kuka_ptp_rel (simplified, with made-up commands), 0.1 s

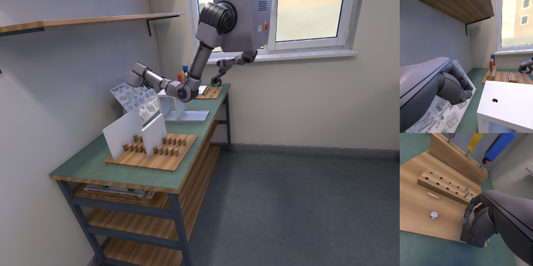R joints 12 38 60 54 -44 -27, 484 -590 843, 0 0 -100, 100 0 0, 3, tips 15 33 108, 22 57 109, 5 45 65, -12 42 58, -28 39 52. L joints 23 5 92 64 -76 -22, 583 98 1057, -3 -66 -75, -76 50 -42, 0, tips 14 -38 123, 20 -48 125, 5 -50 124, -11 -51 122, -37 -88 109. Torso joints 577. Base. Camera -412 1111 1417, 49 -73 -47, -86 -50 -11

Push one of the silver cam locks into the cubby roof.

R: PTP_REL {A1 -0.11, A2 0.10, A3 0.28, A4 -0.05, A5 -0.11, A6 0.24}
R: GRIP(0.0)
